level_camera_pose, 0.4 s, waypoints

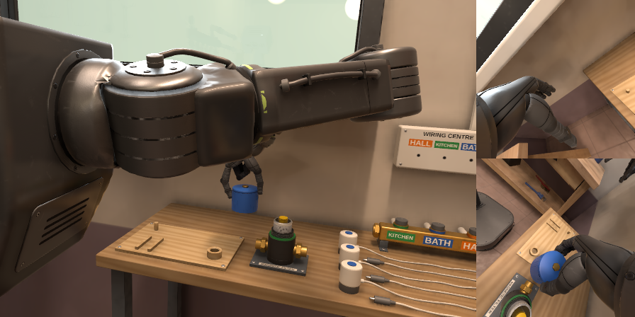R 28 232 765, 22 97 -7, -93 23 28, 54, tips 12 6 104, 20 72 105, 5 72 105, -9 35 47, -18 35 43. L -370 128 874, 0 100 0, -15 0 -99, 81, tips 13 10 103, 18 -89 104, 3 -90 105, -11 -90 102, -24 -88 86. Base. Camera 387, 1 20 98, 100 -5 0
R507558441522597493407523528054t500500500i500500500m500500500r500500500l500500500 L407532469500600500485500401081t500500500i500500500m500500500r500500500l500500500 B500500500

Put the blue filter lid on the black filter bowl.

R527557439524597502403524493039t501519498i499489499m500491499l501499501
